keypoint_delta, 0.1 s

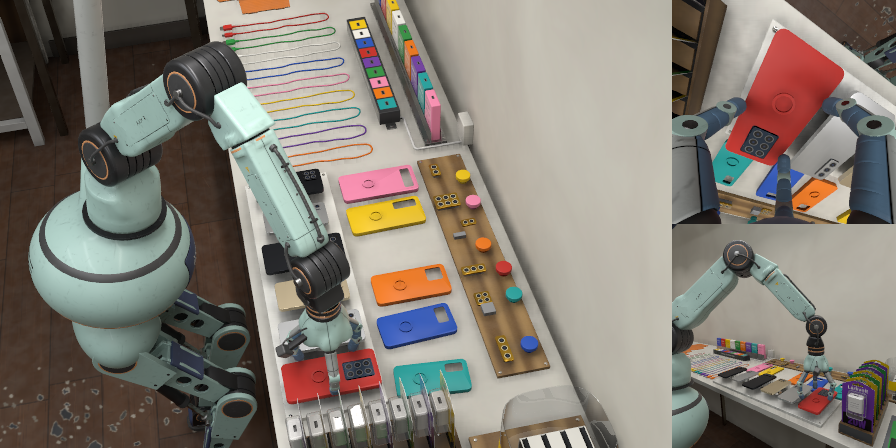R -92 1391 1009, -1 100 0, -18 0 98, 95, tips 0 -56 147, 48 28 147, -48 28 147. Base. Camera 1458, -4 72 70, 100 6 0

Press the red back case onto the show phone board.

R500500500498500510502500490t500505500i497498500m504498500
